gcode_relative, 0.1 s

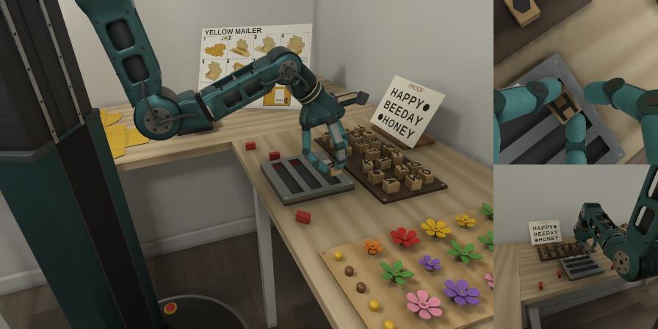R 476 103 919, 29 -31 -91, -60 -80 8, 26, tips 0 -23 152, 15 9 150, -20 12 152. Base. Camera 434 -594 1317, -19 85 -49, 98 17 -9

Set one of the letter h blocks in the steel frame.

G91 G1 X0.1 Y-0.4 Z-4.0 A-0.2 B-0.1 C-0.3 S11.5
